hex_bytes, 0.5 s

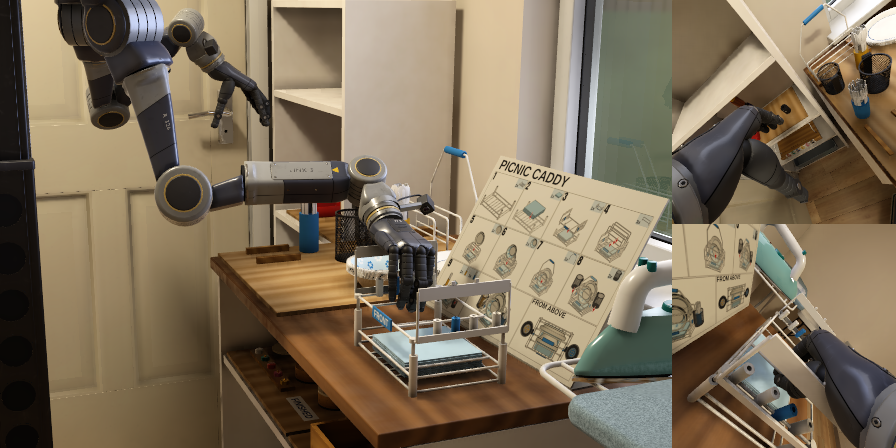R 125 449 1376, 3 94 -34, 48 -31 -82, 0, tips 15 41 124, 21 50 125, 5 49 124, -13 48 121, -28 49 110. L -212 256 2081, 0 100 0, -93 0 -38, 96, tips 15 12 123, 21 -106 124, 4 -106 125, -13 -107 122, -28 -104 102. Base. Camera 530, 0 23 97, 100 0 0

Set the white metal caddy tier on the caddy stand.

8137D68808038057F2FFF800800800800800800800800800800800800800800800800800800800800800000800800800800800800800800800800800800800800800800800800
